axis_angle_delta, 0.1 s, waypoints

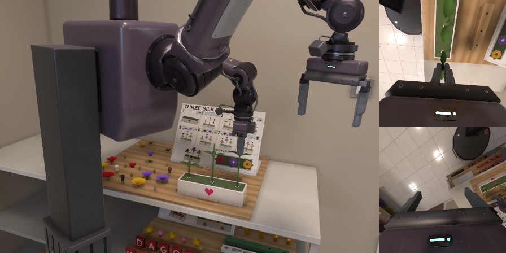R 288 -439 458, 0 0 -100, 0 100 0, 110. L 478 -81 215, 1 0 -100, 91 42 0, 8. Base. Camera -395 -692 622, 68 68 -29, 71 -70 3

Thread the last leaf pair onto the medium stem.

right position: 0.2 0.0 0.0
left position: -0.1 0.0 -0.7; rotation: -0.14 0.17 -0.97 0.8; gripper: 0.5
base: 0.0 0.0 0.0
